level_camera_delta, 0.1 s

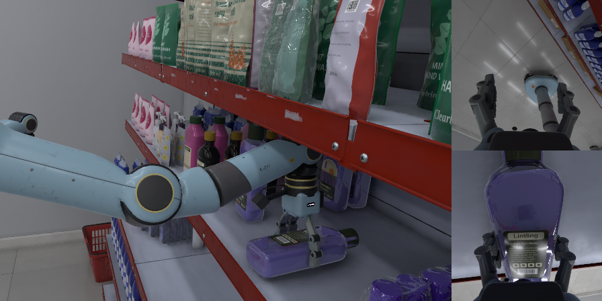R 182 407 716, 9 99 -9, 41 -11 -91, 86. L -642 512 1232, 0 100 0, 92 0 -38, 104. Camera 1546, 2 26 97, 100 -7 0

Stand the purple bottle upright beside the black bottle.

R497478504485495485490 L499500500500500500500
